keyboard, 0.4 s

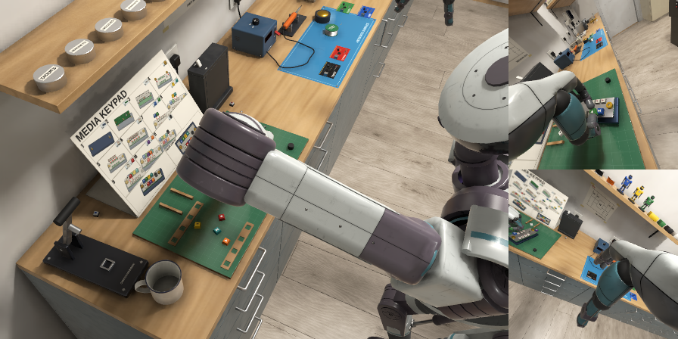R 486 691 1161, 0 100 0, -86 0 51, 119, tips 21 -14 152, 30 130 154, 6 130 155. L 31 1020 877, 1 100 10, -18 10 -98, 3, tips 24 -40 133, 27 -72 136, 9 -55 81. Camera 1097, 1 77 64, 100 -1 0

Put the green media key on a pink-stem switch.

L> a1 f7 w21 e24 x3
